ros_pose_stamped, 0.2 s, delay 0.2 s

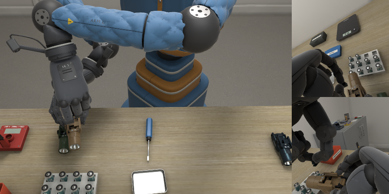R 613 175 848, 48 62 -63, 83 -56 8, 28, tips 17 25 123, 25 68 124, 6 70 124, -14 42 56. L 623 208 906, -1 -2 -100, -37 -93 2, 0, tips 17 -37 108, 24 -53 109, 6 -45 63, -13 -42 56. Camera 799 615 1397, -50 -48 -73, -70 72 0
right_pose: {position: {x: 0.6130, y: 0.1754, z: 0.8480}, orientation: {x: -0.788, y: -0.438, z: -0.398, w: 0.170}}
right_gripper: {position: 0.0277}
right_thumb: {thumb_x: 0.0170, thumb_y: 0.0245, thumb_z: 0.1229}
right_index: {index_x: 0.0254, index_y: 0.0676, index_z: 0.1242}
right_middle: {middle_x: 0.0056, middle_y: 0.0699, middle_z: 0.1244}
right_ring: {ring_x: -0.0135, ring_y: 0.0424, ring_z: 0.0564}
left_pose: {position: {x: 0.6235, y: 0.2084, z: 0.9056}, orientation: {x: 0.982, y: -0.186, z: -0.001, w: 0.010}}
left_gripper: {position: 0.0000}
left_thumb: {thumb_x: 0.0169, thumb_y: -0.0371, thumb_z: 0.1079}
left_index: {index_x: 0.0244, index_y: -0.0528, index_z: 0.1090}
left_middle: {middle_x: 0.0056, middle_y: -0.0452, middle_z: 0.0629}
left_ring: {ring_x: -0.0135, ring_y: -0.0422, ring_z: 0.0564}

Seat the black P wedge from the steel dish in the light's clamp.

right_pose: {position: {x: 0.6132, y: 0.1756, z: 0.8480}, orientation: {x: -0.788, y: -0.438, z: -0.398, w: 0.170}}
right_gripper: {position: 0.0130}
right_thumb: {thumb_x: 0.0200, thumb_y: 0.0524, thumb_z: 0.1130}
right_index: {index_x: 0.0245, index_y: 0.0541, index_z: 0.1203}
right_middle: {middle_x: 0.0056, middle_y: 0.0547, middle_z: 0.1190}
right_ring: {ring_x: -0.0133, ring_y: 0.0417, ring_z: 0.0571}
left_pose: {position: {x: 0.6247, y: 0.2075, z: 0.8929}, orientation: {x: 0.982, y: -0.187, z: 0.000, w: 0.012}}
left_thumb: {thumb_x: 0.0180, thumb_y: -0.0450, thumb_z: 0.1038}
left_index: {index_x: 0.0235, index_y: -0.0459, index_z: 0.1049}
left_middle: {middle_x: 0.0056, middle_y: -0.0452, middle_z: 0.0628}
left_ring: {ring_x: -0.0133, ring_y: -0.0415, ring_z: 0.0569}
